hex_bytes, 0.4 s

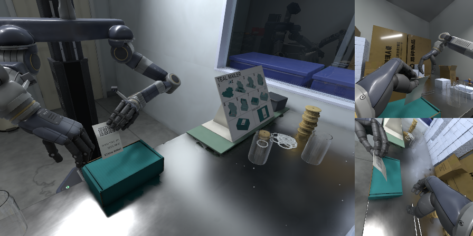R -247 326 367, -2 100 0, 99 2 17, 41, tips 15 19 124, 21 75 125, 4 75 125, -13 75 121, -28 77 110. L -207 337 551, -40 35 -85, -44 74 51, 0, tips 16 -41 123, 21 -52 125, 4 -51 125, -13 -50 122, -27 -49 109. Base. Camera 1275, 2 49 87, 100 -5 0

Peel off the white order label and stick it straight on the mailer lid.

84BC4D8FD8A07B24A49018008008008008008008008008008008008008008008006806F18C875880786CFFF800800800800800800800800800800800800800800800800800800
